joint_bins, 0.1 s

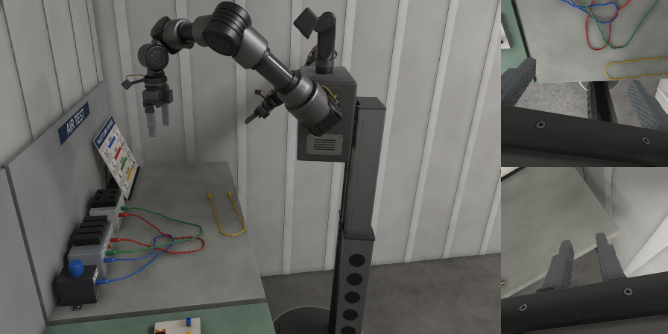R joints 36 110 -77 135 1 -28 97, 390 -533 1168, 76 -5 -64, -7 -100 0, 28. L joints 138 25 -134 86 -74 44 141, 557 301 1372, 0 0 -100, 0 -100 0, 110. Torso joints 927. Base. Camera 144 1413 1710, 11 -92 -38, -99 -12 0

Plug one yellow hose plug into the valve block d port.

128 128 129 128 127 128 129 65 128 128 128 127 128 128 127 255 128 128 128 116
